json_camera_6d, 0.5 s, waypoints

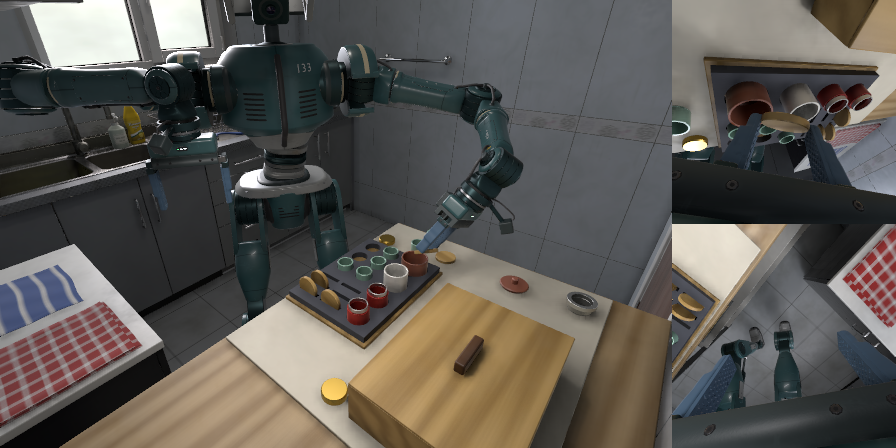R -269 -48 699, 2 88 48, -97 13 -18, 110. L 196 46 769, -56 73 39, -59 -1 -81, 48. Base. Camera 534, -3 -88 -48
{"right": {"position": [-0.269, -0.048, 0.699], "rotation": [0.221, 0.464, -0.858, -0.975, 0.126, -0.184], "gripper": 0.110}, "left": {"position": [0.196, 0.046, 0.769], "rotation": [0.589, 0.681, -0.435, -0.587, -0.009, -0.810], "gripper": 0.048}, "base": [0.000, 0.000, 0.000]}

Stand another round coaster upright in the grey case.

{"right": {"position": [-0.269, -0.048, 0.699], "rotation": [0.222, 0.464, -0.858, -0.975, 0.126, -0.184], "gripper": 0.110}, "left": {"position": [0.125, 0.053, 0.754], "rotation": [0.196, 0.383, -0.903, -0.880, -0.336, -0.334], "gripper": 0.042}, "base": [0.000, 0.000, 0.000]}
